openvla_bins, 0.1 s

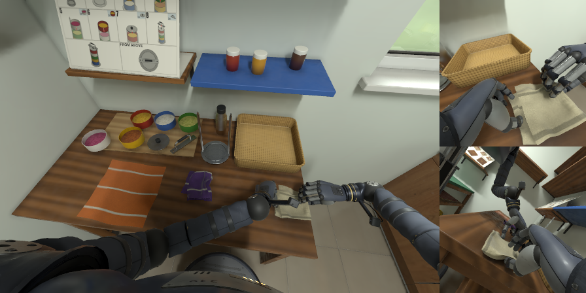R 335 217 675, -61 46 64, -79 -42 -45, 23, tips 15 29 124, 21 68 126, 4 66 125, -13 64 122, -28 68 110. L 228 209 700, 47 58 67, -12 79 -60, 26, tips 15 -18 125, 15 -75 125, 6 -44 74, -10 -40 66, -22 -39 60. Base. Head 8 52. Camera 696, 0 -62 -79

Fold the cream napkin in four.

127 127 127 128 128 128 72 128 128 128 128 128 128 128 128 128 128 128 128 128 129 128 128 128 128 128 128 128 71 128 128 128 128 128 128 128 128 128 128 128 128 128 128 128 128 128 128 128 128
